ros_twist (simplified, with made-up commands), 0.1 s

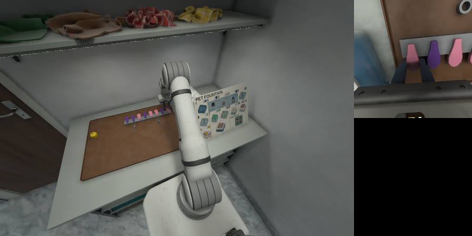R 689 -106 39, 0 0 -100, 8 100 0, 27. Base. Camera -3 117 706, 61 -28 -74, -41 -91 0

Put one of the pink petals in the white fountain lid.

twist: {linear: {x: -0.009, y: -0.043, z: 0.122}, angular: {x: 0.00, y: 0.01, z: -0.74}}
gripper: {position: 0.000}
cmd_vel: {linear: {x: 0.000, y: 0.000}, angular: {z: 0.00}}
